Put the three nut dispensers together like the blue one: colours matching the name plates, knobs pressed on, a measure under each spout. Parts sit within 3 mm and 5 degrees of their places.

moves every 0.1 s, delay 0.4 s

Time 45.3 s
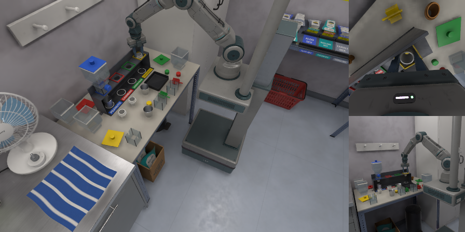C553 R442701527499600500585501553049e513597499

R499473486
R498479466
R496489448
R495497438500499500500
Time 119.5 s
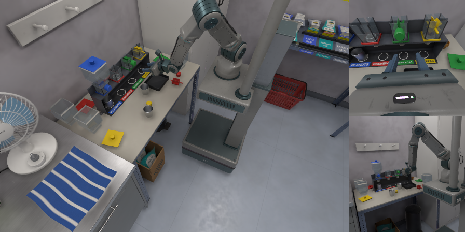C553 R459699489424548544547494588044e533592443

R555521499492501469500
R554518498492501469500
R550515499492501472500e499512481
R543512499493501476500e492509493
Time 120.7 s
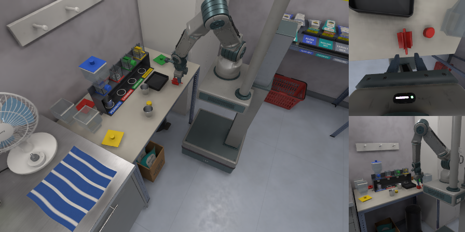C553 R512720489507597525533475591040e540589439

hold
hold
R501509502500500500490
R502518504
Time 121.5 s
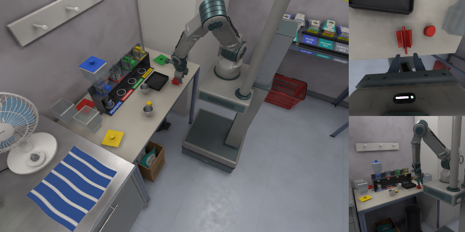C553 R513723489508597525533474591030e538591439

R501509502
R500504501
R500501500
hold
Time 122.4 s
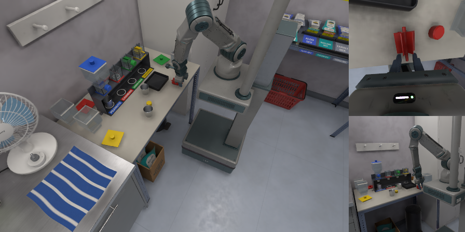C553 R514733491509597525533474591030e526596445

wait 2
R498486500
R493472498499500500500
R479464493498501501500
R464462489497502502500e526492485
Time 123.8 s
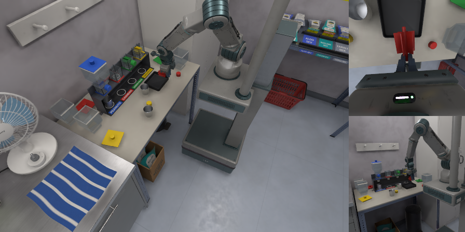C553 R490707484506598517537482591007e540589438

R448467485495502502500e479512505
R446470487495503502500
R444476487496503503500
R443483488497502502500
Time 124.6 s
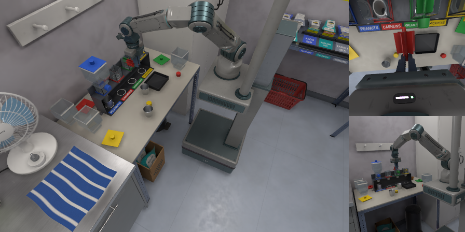C553 R446678472502600504545495589007e526597444

R487506497499500501500
R494505499
R498504500
hold
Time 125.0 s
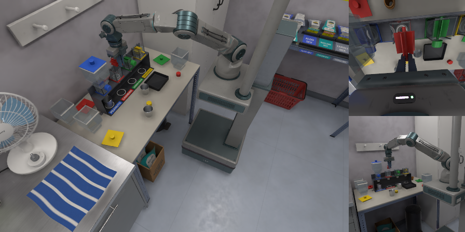C553 R426676468501600501546499589007e512608450

hold
hold
R501507500e500504495
R502515500
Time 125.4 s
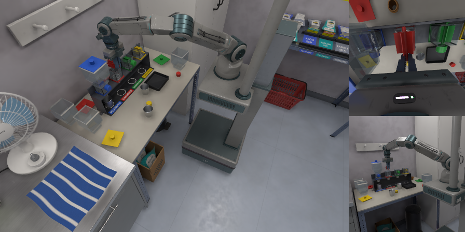C553 R423679468500600500546500589007e509611452

R501519500
R501517500
R500515501
R500513500
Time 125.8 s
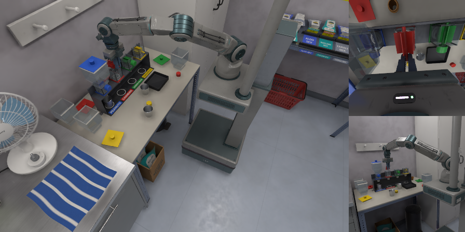C553 R423680467500600500546500589007e509612451

R500513500
R500514500
R500513500
R500510501
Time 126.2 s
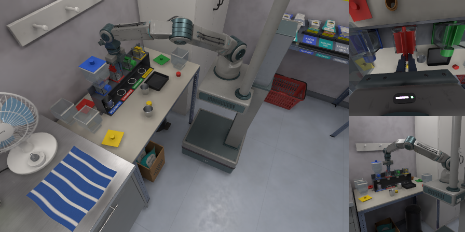C553 R423687467500600500546500589007e508614450

R500506501
R500503500
hold
hold
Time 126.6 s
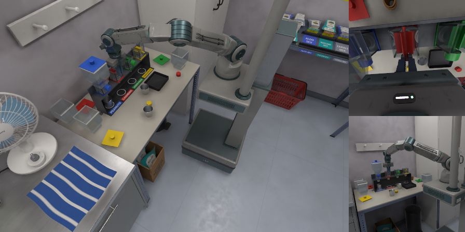C553 R423693467500600500546500589007e507616449

R500500500
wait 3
R500500500500500500515
hold
hold
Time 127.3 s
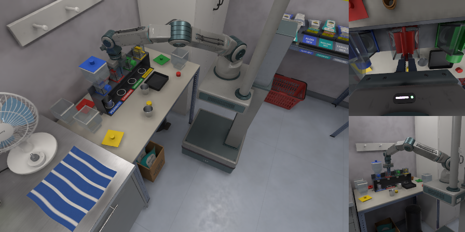C553 R423694467500600500546500589007e507617449

hold
R500495500
R501482500
R508480497500500499500
R522498489498499496500
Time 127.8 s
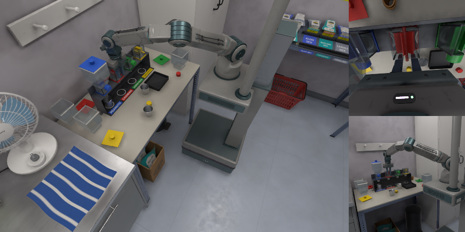C553 R423695467500600500546500589022e507617449

R534522481497499494534
R540538478496499492500e512498481
R542544478496499492500
R542547479496499492500
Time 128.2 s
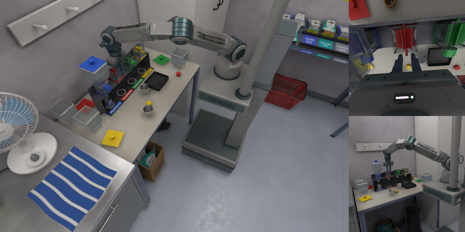C553 R425689466501600500546500589022e509614449

R540545479496499493500
R536540481497499493500
R530533484498499494500e501510489
R521523489498499496500e501508491
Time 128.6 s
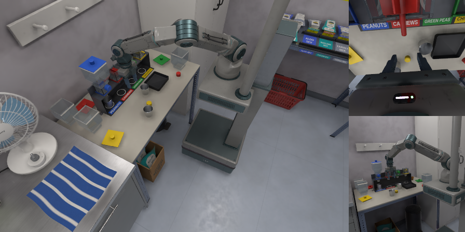C553 R442705457512599494545500589056e513612442

R514514493498500497500
R508508497
R504506498
R502503498
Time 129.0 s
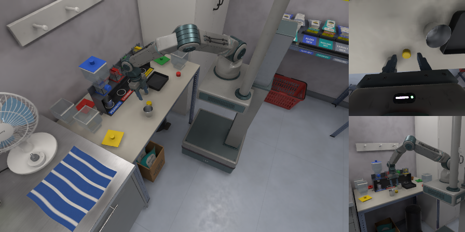C553 R457721450521597490543500590056e515615437

hold
hold
R504510497
R507521495
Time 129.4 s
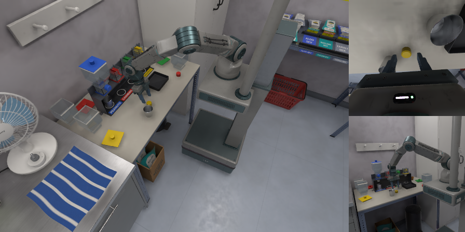C553 R460725448523597489544500590056e515616436

R507524495
R505519497
R503512499
R501505500
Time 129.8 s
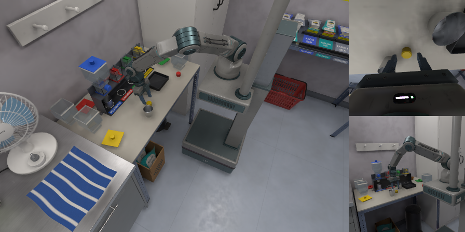C553 R461728447523597489544500590056e515617436

R500501500
R500500500500500500469
hold
hold
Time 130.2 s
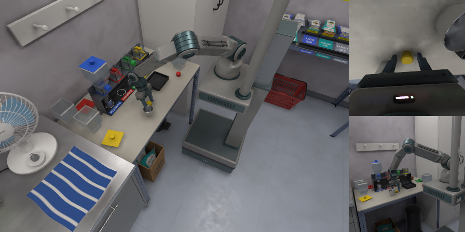C553 R463735446523597489544500590056e513620434

hold
hold
hold
R500486503501500502500e507492497
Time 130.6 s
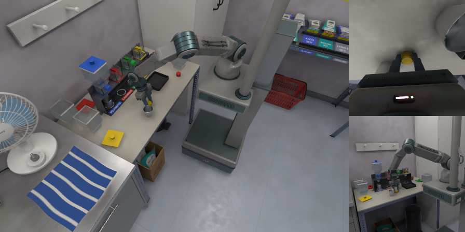C553 R463735446523597489544500590033e513621434

R500472509503499505500
R500466523507498513500
R499468538512497520500
R499470546515497524500
R499471547516497525500e536468496
R499471547516497526500e533471500
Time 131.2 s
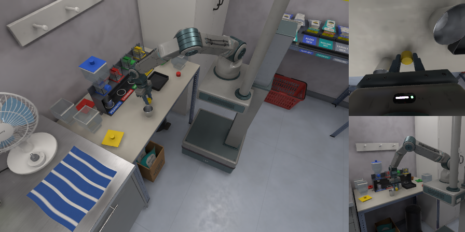C553 R462728449517598492543500590033e517616433

R499470547516496526500
R499470548517497525500
R500471549518498524500
R500471549518498524500
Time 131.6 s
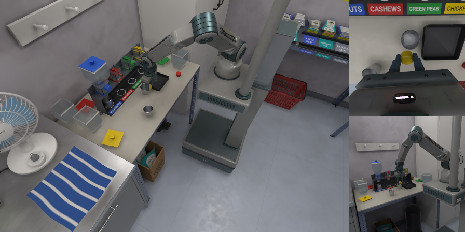C553 R462715467483598512539496592033e531601432

R500469548518497525500e498478551
R499470546518497525500e492494527
R500476541518498524500e481508510
R500487538516499522500e468521500
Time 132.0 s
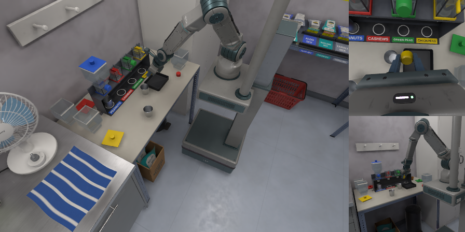C553 R462702487449579533538487591033e539586444

R499497535514499519500e458532493
R496503526510499514500e461533493
R494504518507499509500
R494502512504499505500
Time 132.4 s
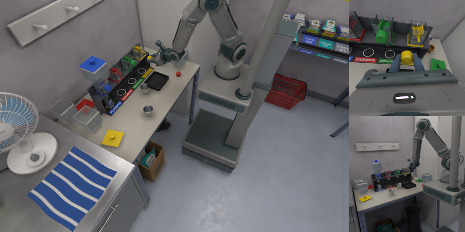C553 R462691506425547547542478588033e536582459

R494500507
R496500503
R498500501
hold
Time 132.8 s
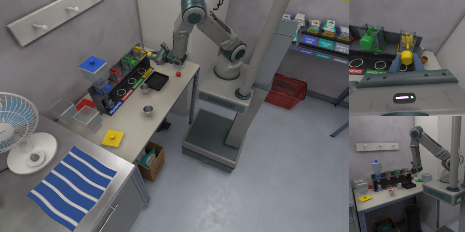C553 R460692516418526550544474586033e521594457

hold
hold
R493500505
R486499509
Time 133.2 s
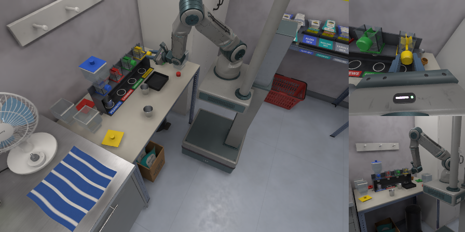C553 R459692518417525550544474586033e519596458

R485499509
R488499507
R490500506
R490500505
R491500505
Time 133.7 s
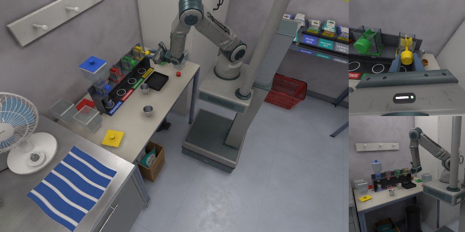C553 R456692519417525550544474586033e518596459

R491499505
R491499505
R490500505
hold
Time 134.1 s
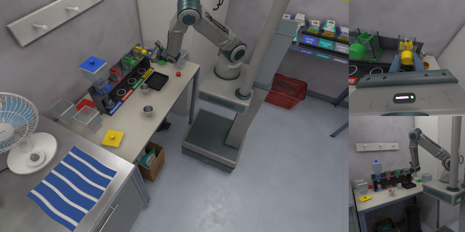C553 R451692522417525550544474586033e517597461

hold
hold
R495500503
R500499500
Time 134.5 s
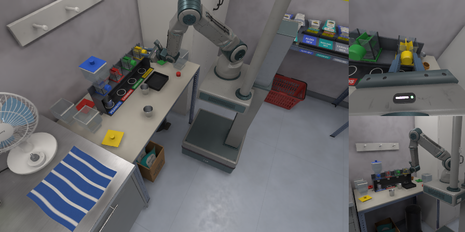C553 R450692522417526550544474586033e516597461

R503500499
R506500497
R506500497
hold
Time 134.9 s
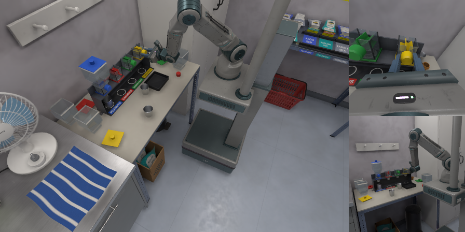C553 R450692522417526550544474586033e516597461

hold
R499500501
R497500502
R497500502
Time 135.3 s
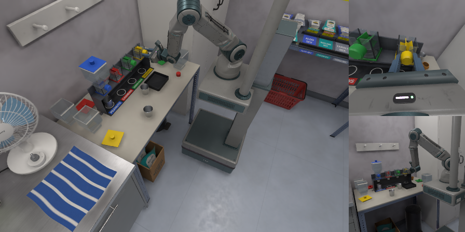C553 R451692522417524550545474586033e516597461

R498500501500501500515
R500500500
R500500499500500500500
hold
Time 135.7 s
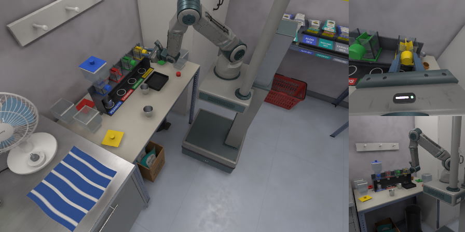C553 R451692522417525550544474586033e517597461

R502499499
R513498493
R524496487499500499500
R526491485493501493500
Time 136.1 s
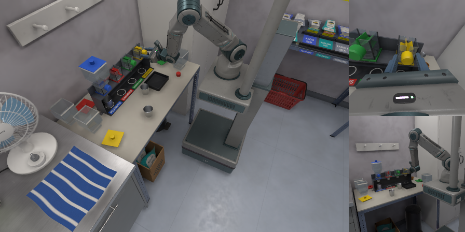C553 R450692522418525551545474586048e516597461

R524489489487502486540
R522490497482502481540
R523495505480503478540
R529501513479504477522
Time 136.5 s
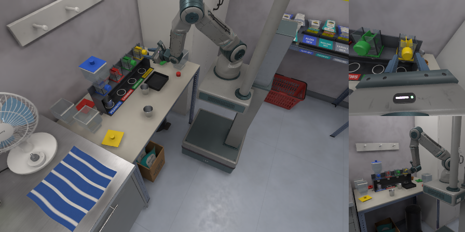C553 R457691518418528550544474586048e519594460

R537506517479504477500
R544510522480505476500
R549512524481505476500
R552513525482505476500
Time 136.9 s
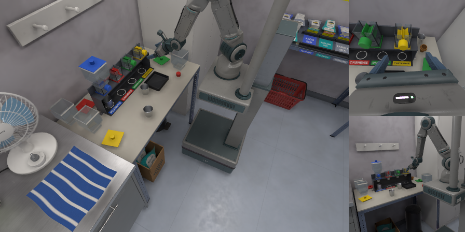C553 R467688518432561542542485589110e541576471

R553513526482506476500
R549512523484506477500
R542510519487505480500
R531507515490504485500
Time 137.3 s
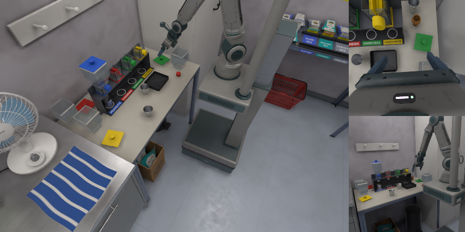C553 R486692528461589524546496589110e554569485

R521505511493503490500
R512504506496501494500
R508502503498501496500
R504501502
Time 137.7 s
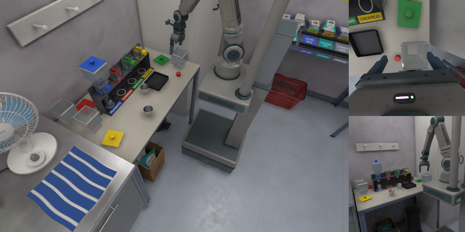C553 R505696537491599506552500586110e554570495

R502501501500500499500
hold
hold
hold
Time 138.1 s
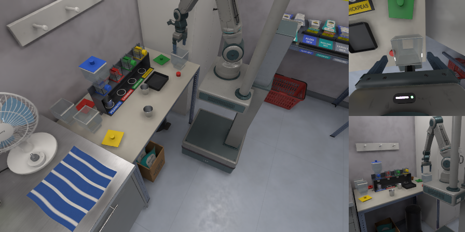C553 R510697540499600500554500584110e550571498

R500511501
R501521502e481509505
R501524502
R500519501
R501512500
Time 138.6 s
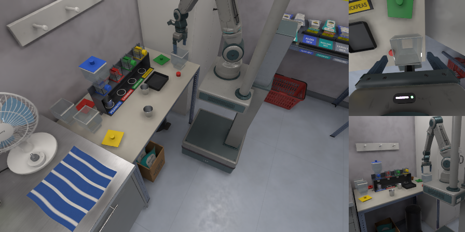C553 R511697540500600500554500584110e550572498

R500506500
hold
hold
R500499500500500500477
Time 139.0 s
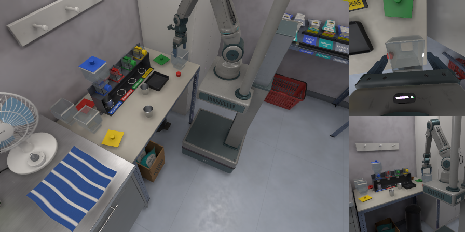C553 R511706540500600500554500584110e543575500

hold
R500500500
hold
hold
